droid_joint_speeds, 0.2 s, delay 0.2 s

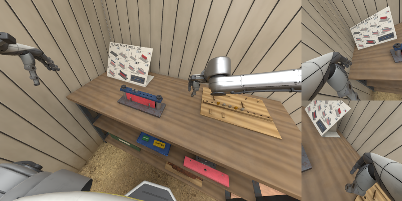R joints 97 59 -99 120 55 -54 83, 656 -105 124, 0 0 -100, 97 26 0, 19, tips 14 26 134, 17 75 135, 7 47 80, -11 43 71. L joints -10 81 49 129 79 -102 45, 415 561 284, 0 0 -100, -94 -35 0, 104, tips 9 10 133, 25 -112 135, 6 -113 135, -11 -113 131. Torso joints 659. Base. Camera 134 21 511, 70 17 -69, 24 -97 0

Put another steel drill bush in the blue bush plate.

[-0.13, 0.38, -0.08, -0.11, 0.05, 0.28, -0.35, 0.82, 0.000, 0.000, 0.000, 0.000, 0.000, 0.000, 0.000, 0.000, 0.000, 0.000, 0.000, 0.000, 0.00, -0.01, -0.01, 0.00, -0.01, 0.01, 0.00, 0.00, 0.000, 0.000, 0.000, 0.000, 0.000, 0.000, 0.000, 0.000, 0.000, 0.000, 0.000, 0.000, 0.005, 0.000, 0.000, 0.00]
